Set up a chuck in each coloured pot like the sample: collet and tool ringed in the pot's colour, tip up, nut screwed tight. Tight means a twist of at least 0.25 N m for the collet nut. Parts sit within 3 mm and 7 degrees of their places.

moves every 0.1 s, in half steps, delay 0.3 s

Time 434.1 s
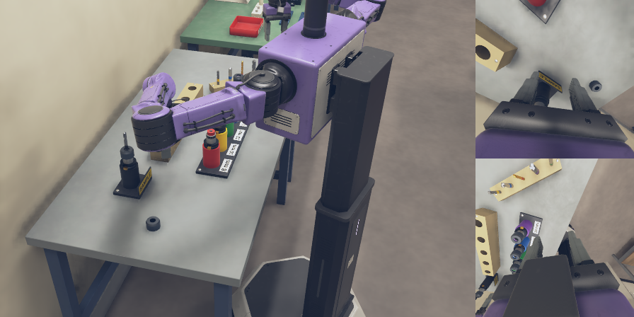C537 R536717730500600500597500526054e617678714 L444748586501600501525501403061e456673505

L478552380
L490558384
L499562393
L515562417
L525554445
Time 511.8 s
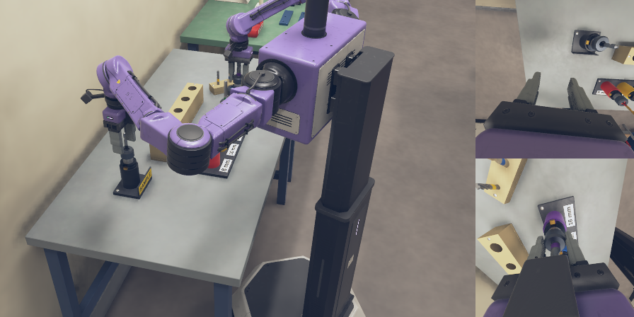C537 R502750709500600500596500471042e576660723 L424717552499600500535500594054e475671486

R498500499500500500510
hold
hold
hold
hold
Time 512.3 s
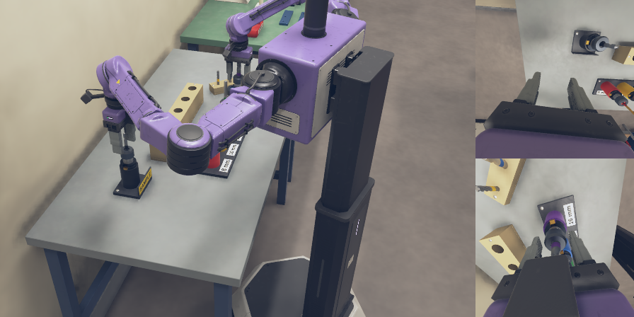C537 R501750709500600500595500470052e576660723 L424718552499600500535500594054e475671486

R502500501500488500500
R500500500500476500500
R500500500500466500500e506510502
R500500500500464500500
R502500501500464500500
R500500500500468500460
R500500500500478500460
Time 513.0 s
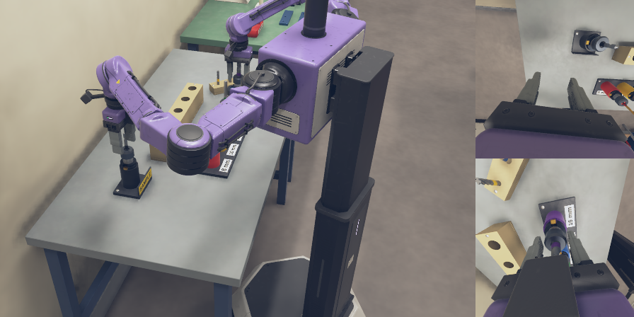C537 R501750709500600500598500480052e576660723 L424718552499600500535500594054e475671486

R500500500500490500460
hold
R500500500500504500500
R500500500500528500500
R500500500500556500500
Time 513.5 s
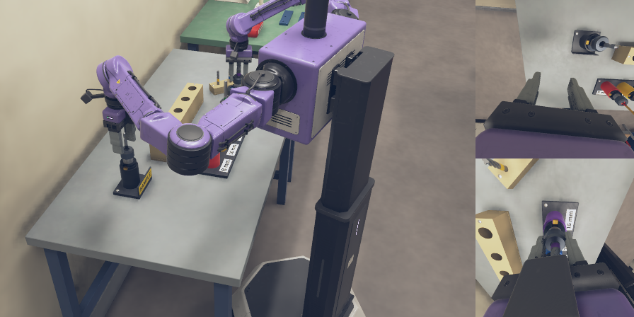C537 R502750709500600500600500500041e577662723 L424717552499600500535500594054e475672486

R498500499500580500500e496492499
R498500499500584500500
R497500501500562500500
R499500502500534500500
hold
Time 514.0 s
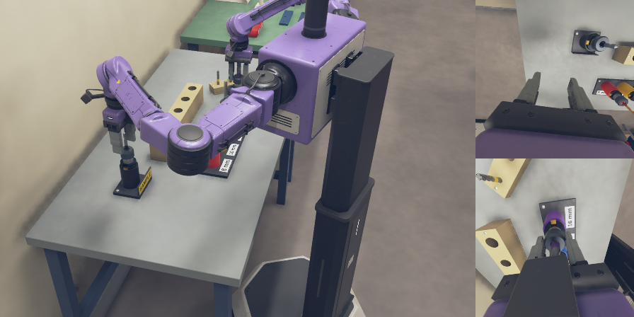C537 R502750709500600500597500476042e577660723 L424717552499600500535500594054e475672486

R498500499
hold
R498500499500494500500
R498500499500466500500
R498500499500432500500e508510502
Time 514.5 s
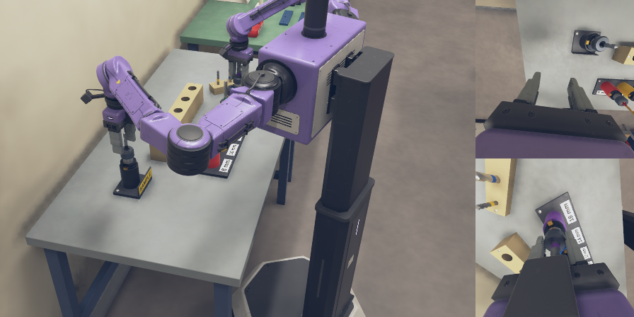C537 R502750709500600500587500450041e576660723 L424717552499600500535500594054e475672486

R498500499500404500500
R498500499499400502500
R499500502500426500500
hold
R497500501500486500500
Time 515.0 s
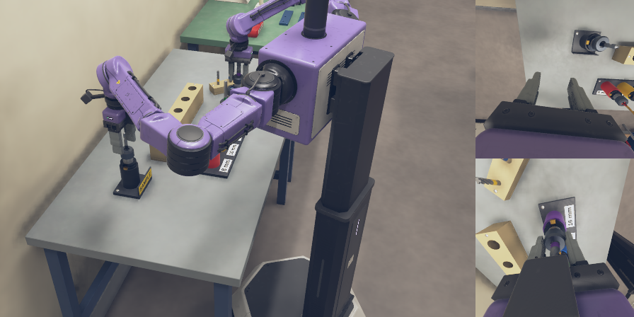C537 R502750709500600500599500486042e577661723 L424717552499600500535500594054e475672486

hold
hold
hold
R497500501500500500500
R497500501500510500500
R497500501500520500500e504502501
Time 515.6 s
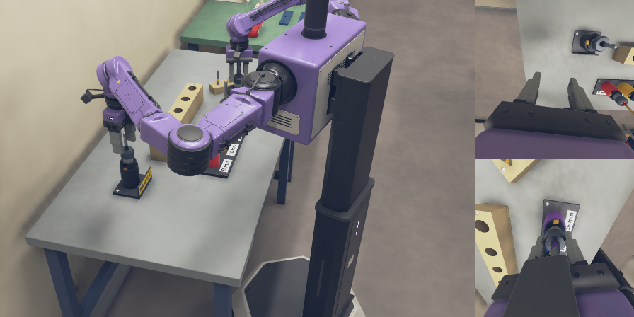C537 R502750709500600500600500510041e577662723 L424717552499600500535500594054e475672486

R499500502500530500500
R500500500500534500500
R497500501500538500500
R500500500500498500500
hold
hold
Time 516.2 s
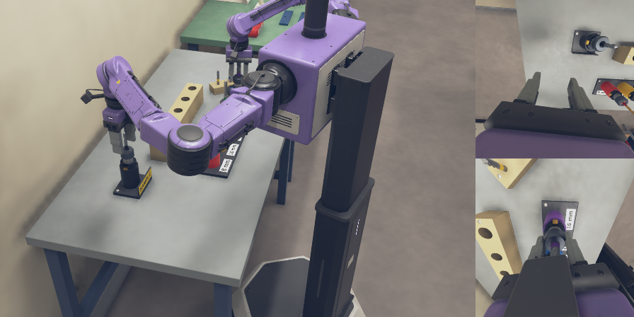C537 R502750709500600500600500497041e577662723 L424717552499600500535500594054e475672486

hold
hold
R500500500500510500500
R500500500500520500500
R500500500500528500500
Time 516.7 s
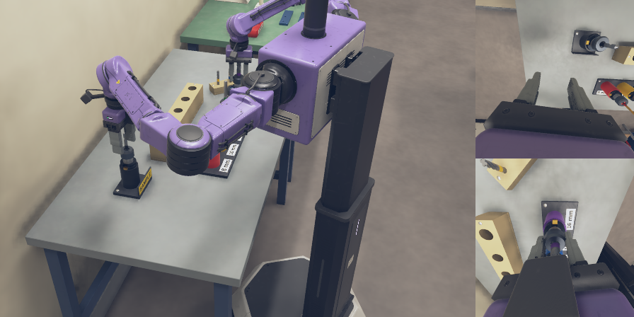C537 R502750709500600500600500497041e577661723 L424718552499600500535500594054e475672486

R500500500500530500500e500502500
R500500500500530500500
R500500500500498500500
hold
hold
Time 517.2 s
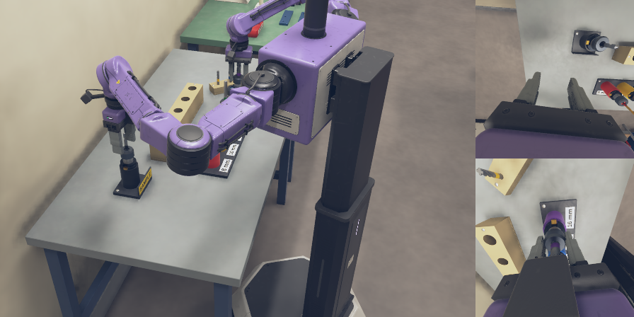C537 R502750709500600500599500485042e577661723 L424718552499600500535500594054e475672486

hold
R500500500500498500500
R500500500500502500500
R500500500500524500500
R500500500500550500500
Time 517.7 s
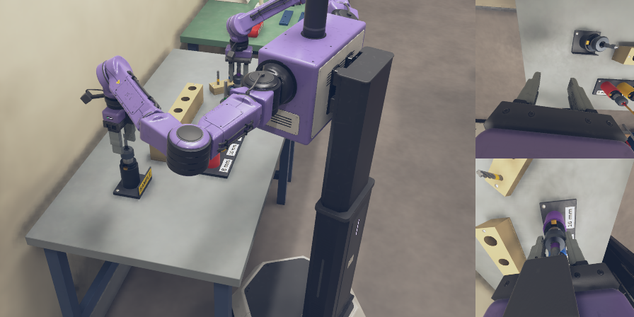C537 R502750709500600500599500486042e577661723 L424717552499600500535500594054e475672486

R501500498500572500500
R501500498500578500500
R501500498500560500500
hold
R500500500
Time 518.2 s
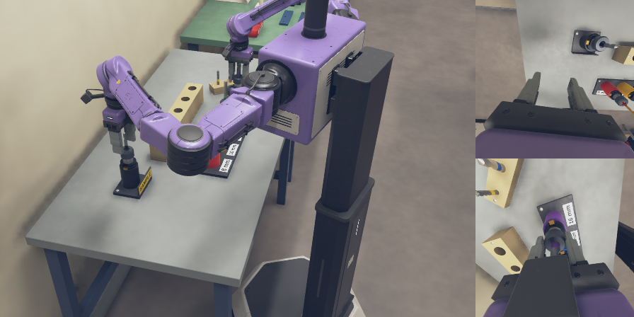C537 R502750709500600500591500459042e576660723 L424717552499600500535500594054e475672486

hold
hold
R500500500500500500514
R500500500500500500511
hold
hold
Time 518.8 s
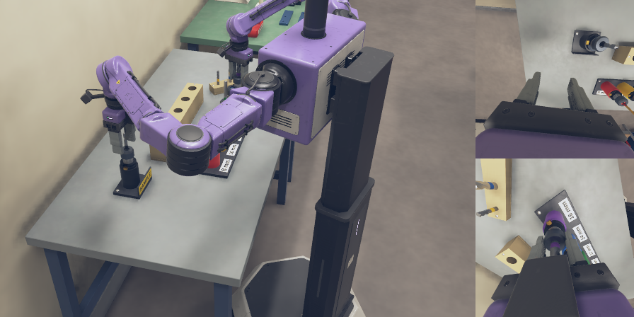C537 R502750709500600500581500442041e575658722 L424718552499600500535500594054e475672486

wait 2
R500482500
R502450501e517492499
R500412500e530478497
R502382501e533470494
R498380512500492500500e530468492
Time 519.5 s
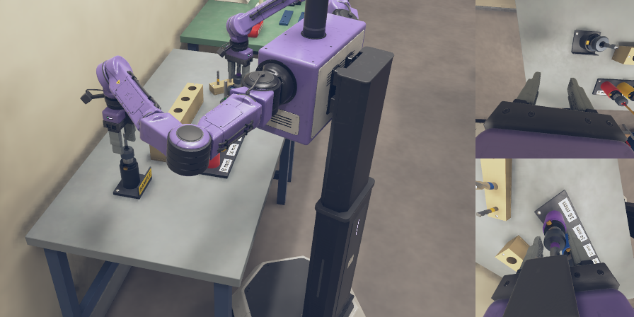C537 R502750709500600500581500442052e576658722 L424718552499600500535500594054e475672486

R494408534500472500500
R487452561501446498500
R484494585501416498500
R483522595501396498495e485532508
R484538593500384500500e482540509
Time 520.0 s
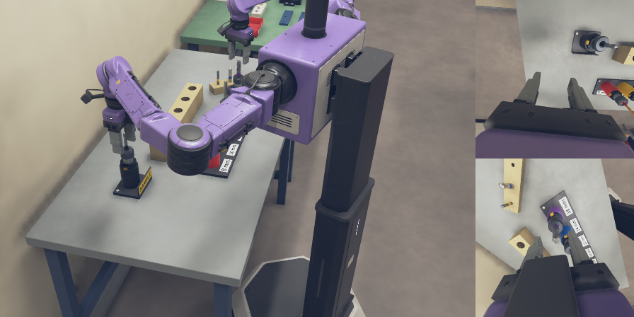C537 R501729711499600500584501446052e582653721 L424717552499600500535500594054e475672486

R484544585500382500490e479540508
R486548579500380500500e477534506
R485550575500380500495e474536504
R486554573502380501500e472536504
R486562573501382503500e470544503
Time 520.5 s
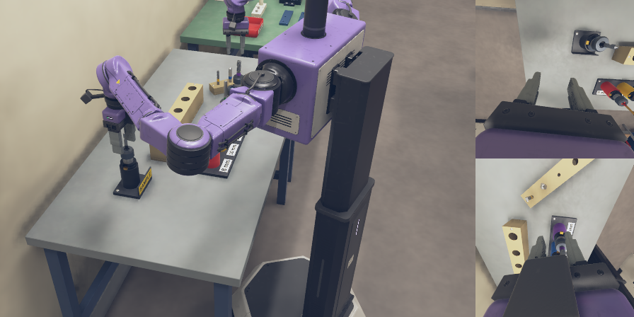C537 R498732729500600500599500515041e580658722 L424718552499600500535500594054e475672486

R486570571501384503500
R489576564502394501500
R492572548502412501500
R495558530502440501500
R497534516501466503500
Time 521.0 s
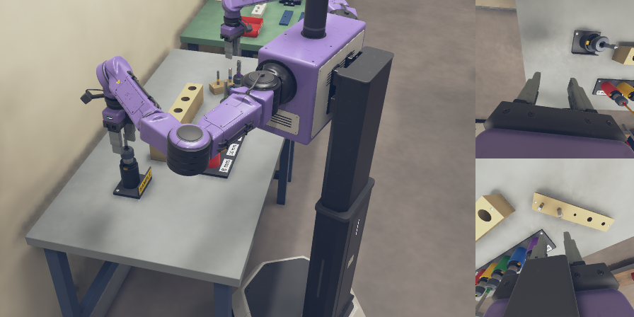C537 R495744745500600499551501586036e573666723 L424718552499600500535500594054e475672486

hold
hold
R500500500
hold
hold
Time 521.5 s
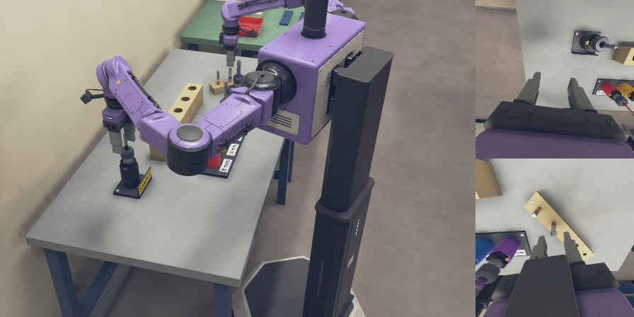C537 R494755752500600500510500600036e568672723 L424718552499600500535500594054e475672486

R497534497501500498497
R497566495500500500493e480530496
R497586495e479540494
R499574497
R500548500
R500524500
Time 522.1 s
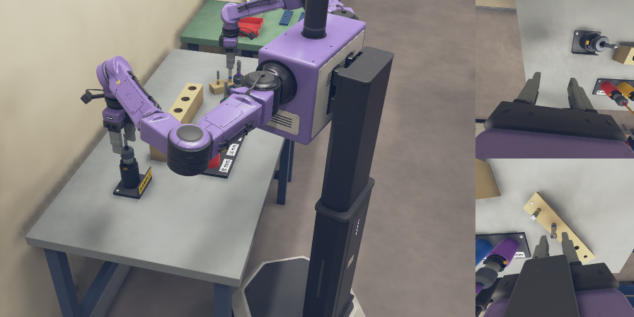C537 R493759751500600500510500600029e566674722 L424717552499600500535500594054e475672486

R499508497
hold
hold
R500500500500500500471
R501500503
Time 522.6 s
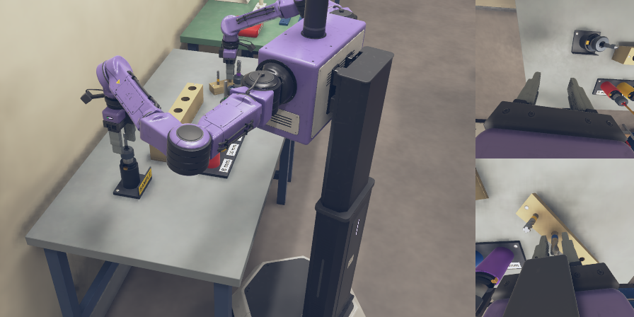C537 R493769751500600500510500600029e564679722 L424717552499600500535500594054e475672486

hold
hold
R500494500
R500466500501492498500
R500432500500482500500
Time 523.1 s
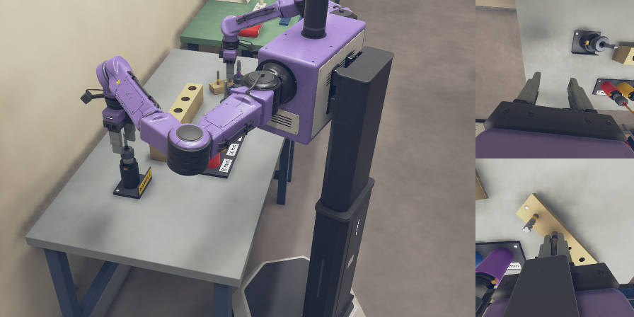C537 R493769751500600500510500600014e564679722 L424717552499600500535500594054e475672486

R500394500500468500500
R501374496500458500500e535460509
R500366479500454500500
R502370459501452498500
R504378434499452497500
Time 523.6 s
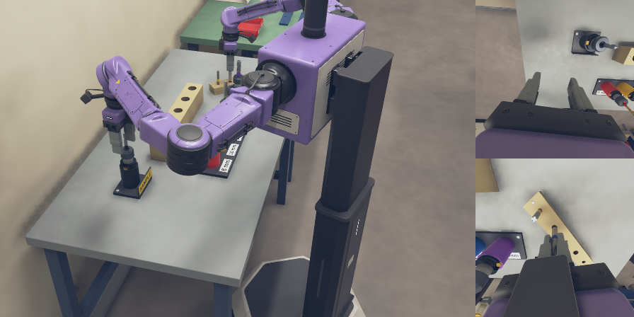C537 R493758751499600500498500600014e566675722 L424718552499600500535500594054e475672486

R504388418499450497500
R505400403498450499500
R506410393498450499500
R506422385498450499500e520478498
R506434378499452497500e511480497
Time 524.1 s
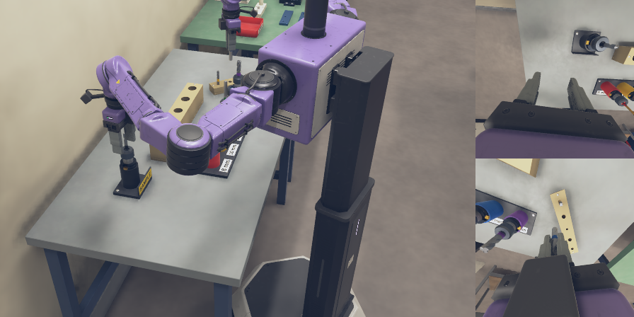C537 R494732740500600500464500593014e575665723 L424718552500600500535500594054e475672486

R506448372499452497500e499486497
R506462366499452497500
R507480362500450500500
R506502364500450500500
R507536376498450499500
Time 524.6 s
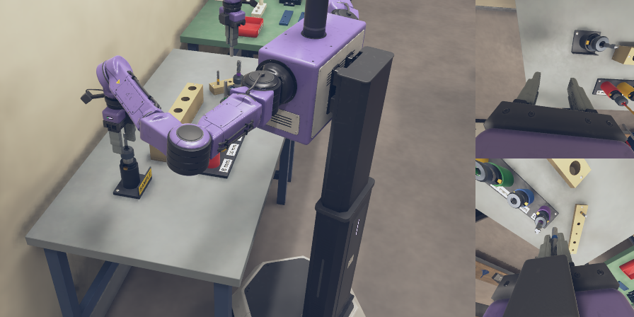C537 R495717715500600500433500574014e579660723 L424717552499600500535500594054e475672486

R505566395498452499500
R505580428498460499500e470530501
R502572459498468499500e482538505
R501548484498480499500e489528503
R500524494
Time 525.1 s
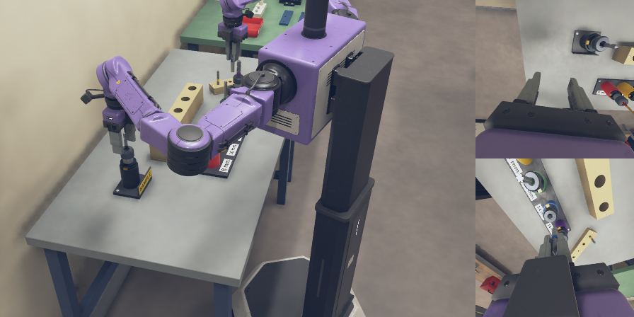C537 R496722689500600500411500546013e574659722 L424718552499600500535500594054e475672486

hold
hold
hold
hold
hold
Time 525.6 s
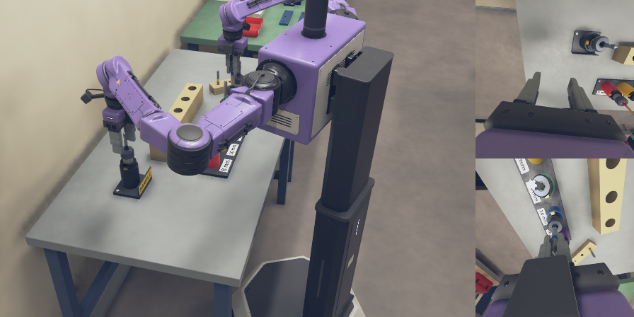C537 R496730686501600500406501535014e571663723 L424717552499600500535500594054e475672486

R501518503
R499536502501500503500
R499552502
R500552500
R500550500
R500546500
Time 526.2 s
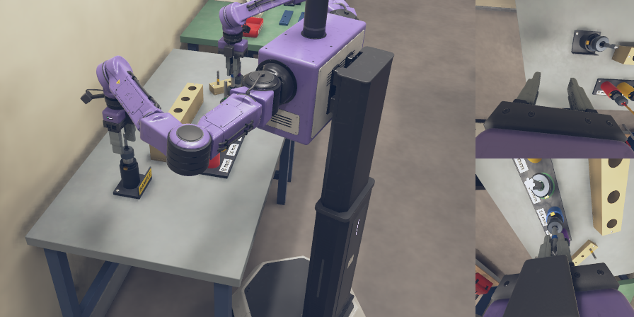C537 R496734686500600500407500536014e570664723 L424717552499600500535500594054e475672486

R500532500
R500516500
hold
hold
hold
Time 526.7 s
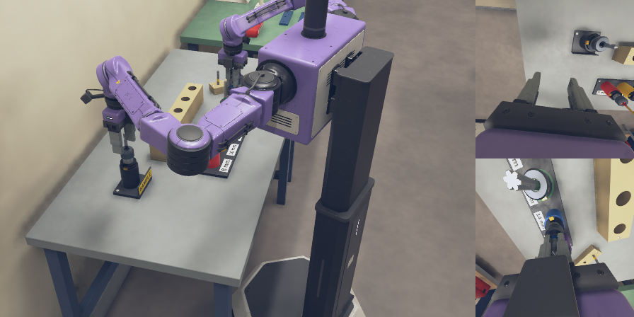C537 R496743686500600500406500535014e569668723 L424717552499600500535500594054e475672486

R500500500
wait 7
R500500500500500500539
hold
hold
hold
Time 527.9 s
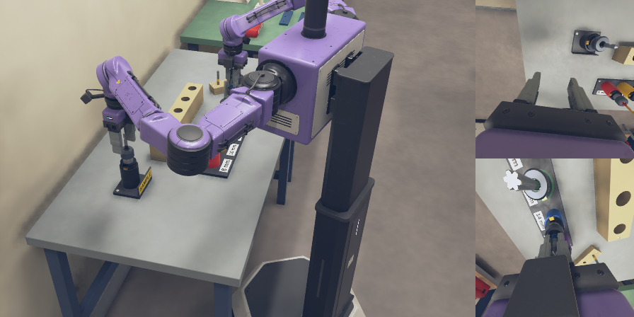C537 R496743686500600500406500535014e569668723 L424718552499600500535500594054e475672486

hold
R500504500500474500500
R500508500500432500500
R500512500500394500500e500520500
R500514500500376500500e503524503
R502514501500372500500e504526501
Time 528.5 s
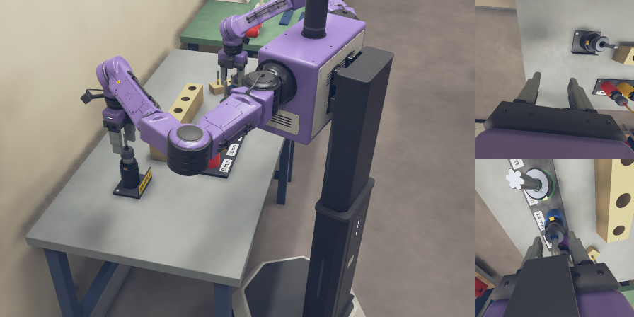C537 R496744686500600500404500529053e569668723 L424718552499600500535500594054e475672486

R502512501500372500500e502518501
R502514501500372500500e504518501
R500512500500372500500e502520501 Le500506500
R500512500500372500500e503524499
R500512500500372500500e503520499 Le500496500
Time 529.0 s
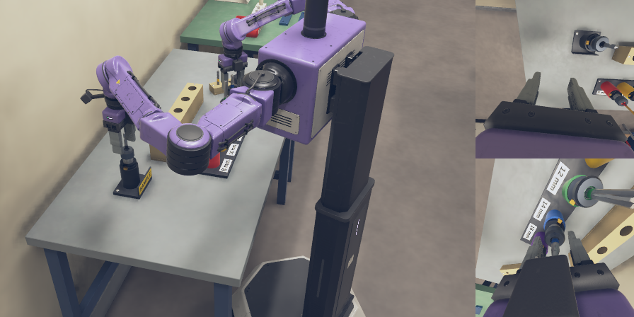C537 R496746686500600500418500443053e569672723 L424718552500600500535500594054e475672486

R500512500500372500500e501520498
R500514500500372500500e502516501
R500508500500394500500e501516498
R500506500499430502460e504506501
R500500500499466502460
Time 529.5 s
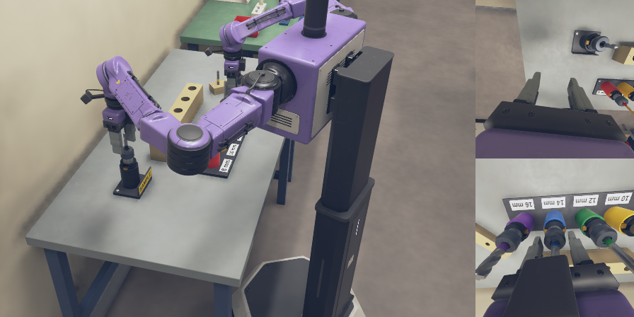C537 R496749686500600500499500400053e570677723 L424718552499600500535500594054e475672486

R500500500499488502460
hold
hold
R500500500500528500500
R500500500500574500500e498496499
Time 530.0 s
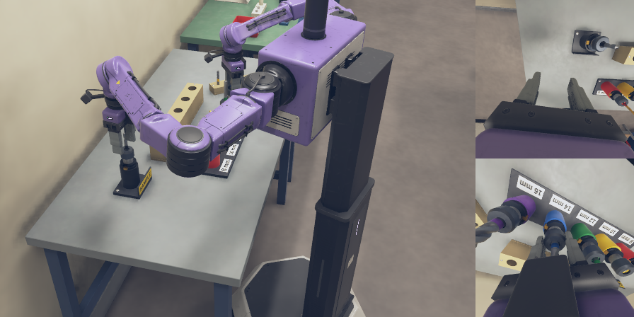C537 R496750686500600500540500408042e570678723 L424717552499600500535500594054e475673486

R500500500500614500500
R500500500500634500500e498494499
R500500500500638500500
R500500500500640500500
R500500500500640500500e496482501
R501500498500640500500
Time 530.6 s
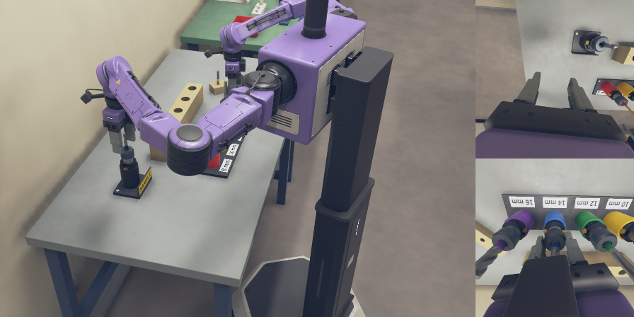C537 R496750686500600500487500401042e570677723 L424717552499600500535500594054e475672486

R501500498500638500500e494492498
R501500498500638500500
R501500498500638500500
R501500498499640502500e496486499
R500500500499640502500
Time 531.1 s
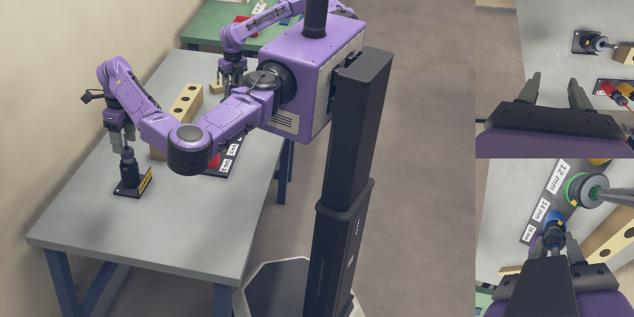C537 R496750686500600501408500460042e569674723 L424717552499600500535500594054e475672486

R498500499499640502500
R498500499497640501500e498484499
R498500499499640502500
R498500499499640502500e498490499
R498500499500638500500
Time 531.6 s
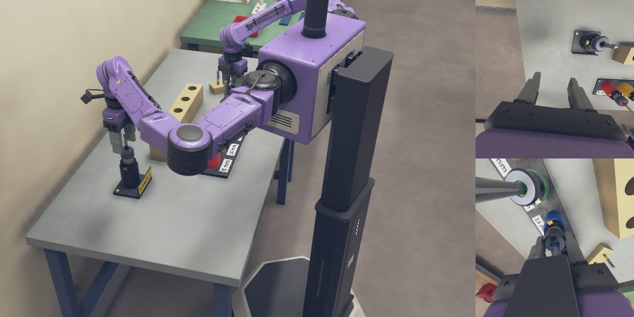C537 R496750686500600500419500558042e568670723 L424718552499600500535500594054e475672486

R498500499500640500500e496488499
R498500499500640500500
R497500501500640500500
R497500501500638500500e496482499
R497500501499628502500
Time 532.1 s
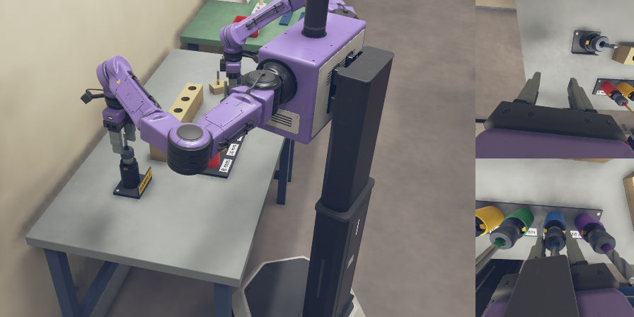C537 R496750686500600500508500600042e567667722 L424717552499600500535500594054e475671486

R497500501499614502500
R497500501500600500500e495484496
R499500502500592500500
R499500502500592500500e497490497
R500500500499590502500
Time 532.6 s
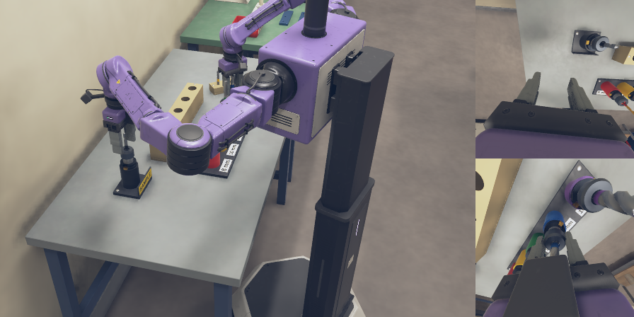C537 R496750686500600500587500549042e565663722 L424717552499600500535500594054e475671486

R500500500500572500500
R498500499500544500500
hold
hold
R500500500
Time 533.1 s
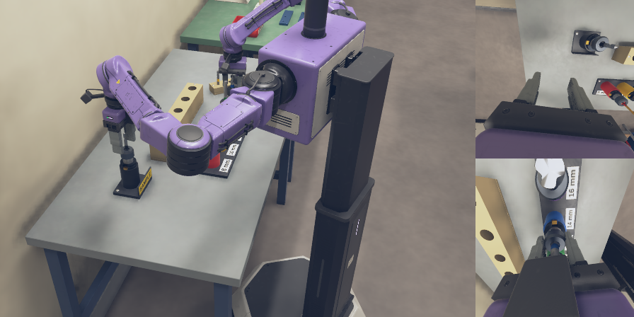C537 R496750686500600500599500486041e564660721 L424717552499600500535500594054e475672486

hold
R500500500500502500514
R500500500500502500511
hold
R500500500
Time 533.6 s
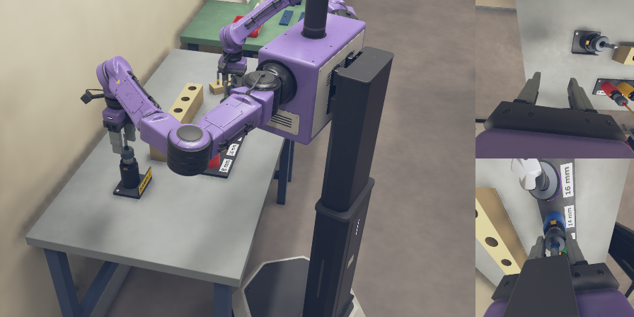C537 R496750686500600500598500479046e564660721 L424718552499600500535500594054e475672486

hold
R500500500500500500507
hold
hold
hold
hold
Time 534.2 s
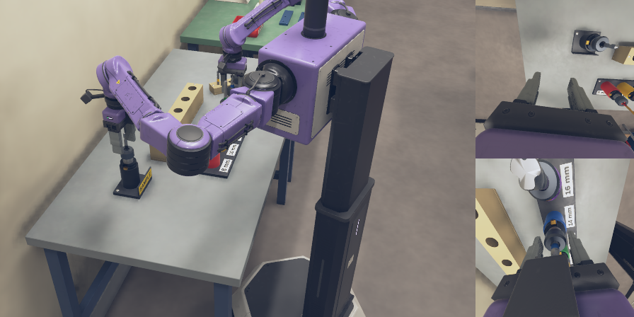C537 R496750686500600500598500478052e564660721 L424718552499600500535500594054e475672486

R500500500500486500500
R500500500500472500500e505510504
R500500500500460500500
R500500500500458500500
R500500500499458502500
R500500500500458500500
R500500500500460500500
R500500500500464500460
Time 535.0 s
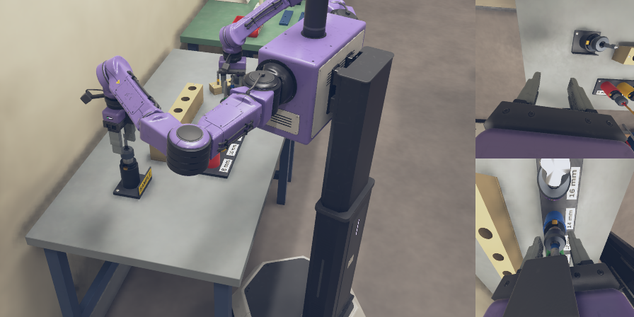C537 R496750686500600500600500497052e564661721 L424717552499600500535500594054e475672486

R500500500500476500460e502506501
R500500500500488500460
R500500500500496500500
R500500500500504500500
R500500500500528500500
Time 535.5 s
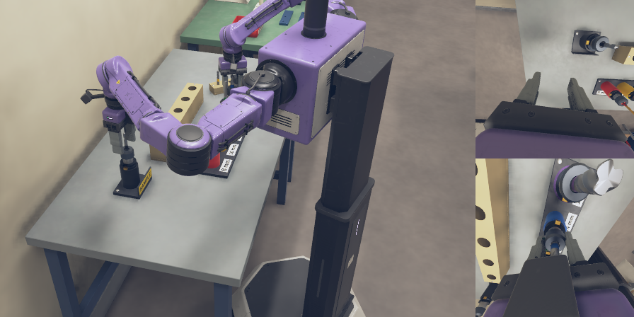C537 R496750686500600500597500525042e565662721 L424718552499600500535500594054e475672486

R500500500500556500500e498494499
R500500500500580500500
R500500500500584500500
R500500500500562500500
hold
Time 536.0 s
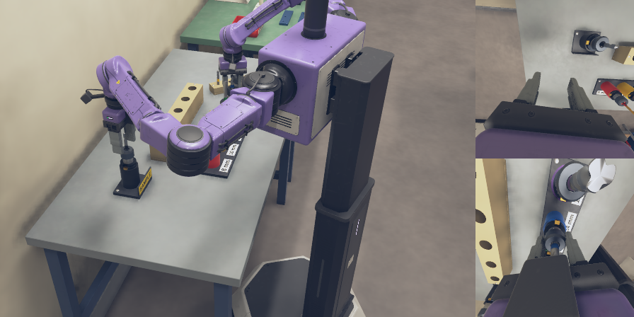C537 R496750686500600500599500514042e565661721 L424717552499600500535500594054e475672486

hold
hold
hold
R500500500499502502515
R500500500499502502511
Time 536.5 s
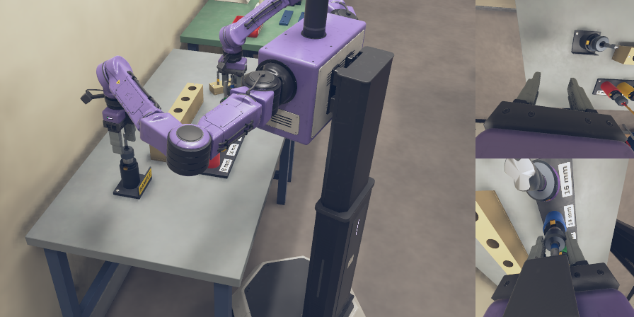C537 R496750686500600500597500475042e564659721 L424718552499600500535500594054e475672486

hold
hold
hold
hold
R500480500e504498499
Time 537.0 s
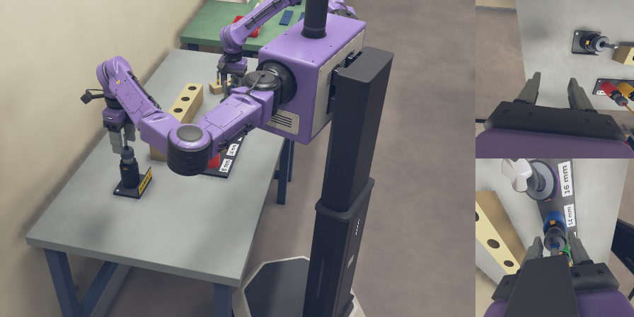C537 R496750686500600500597500474052e564659721 L424718552499600500535500594054e475672486

R500446500e513484498
R500410500e526468498
R500384500e529454494
R496386520501482498500e530462497
R488406553501452498500e529482501
R479440588501420498500e525508506
R474470605501398498500e518528510
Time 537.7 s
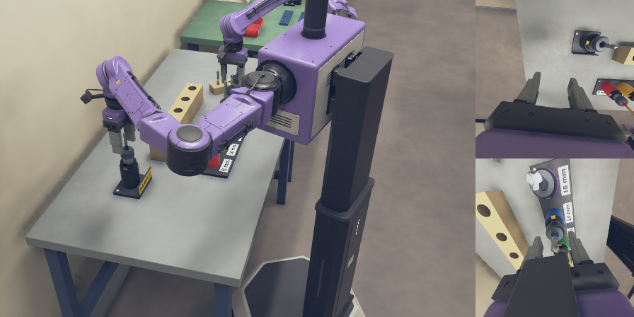C537 R496738686499600500597501474052e568655721 L424717552499600500535500594054e475672486

R475492609501388498497
R476506604500384500507
R479514596502382501495
R479518590502382501500e492538506
R479524588502382501494
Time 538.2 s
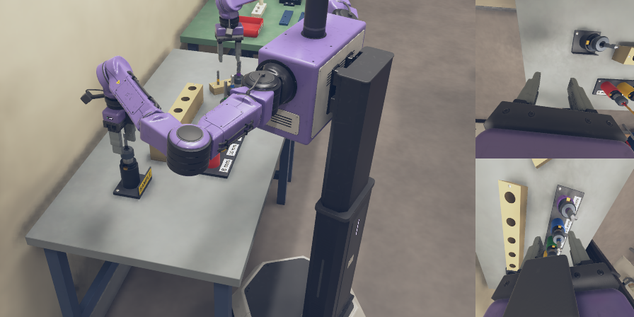C537 R492725702500600500596500528049e573656722 L424717552499600500535500594054e475672486

R480530586502382501500
R479534583502380501495
R479540581502380501500e479540500
R480548578502382501500
R481558576502382501500
